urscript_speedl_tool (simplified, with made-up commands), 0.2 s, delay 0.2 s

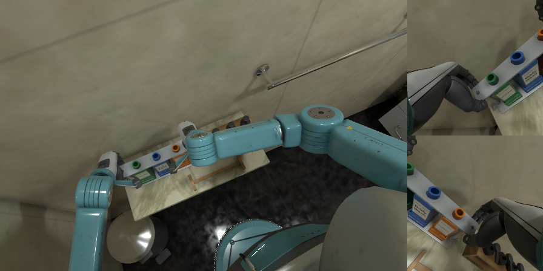R -99 729 292, 0 100 2, -39 -2 92, 42, tips 16 18 125, 21 75 126, 4 75 126. L -314 729 203, 0 100 1, 39 1 -92, 42, tips 15 -16 125, 20 -73 126, 4 -73 126. Base. Camera 859, -7 92 40, 100 7 0

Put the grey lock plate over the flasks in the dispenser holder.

right: speedl(in_tool([0.000, 0.001, -0.026, 0.00, 0.00, 0.04]), a=5)
right: rq_move(126)
right: set_thumb([0.000, 0.000, 0.000])
right: set_index([0.000, 0.000, 0.000])
right: set_middle([0.000, 0.000, 0.000])
left: speedl(in_tool([0.001, 0.005, -0.026, 0.04, 0.00, 0.00]), a=5)
left: rq_move(118)
left: set_thumb([0.002, 0.007, -0.001])
left: set_index([0.000, -0.014, 0.000])
left: set_middle([0.000, -0.014, 0.000])
set_base([0.000, 0.000, 0.00])
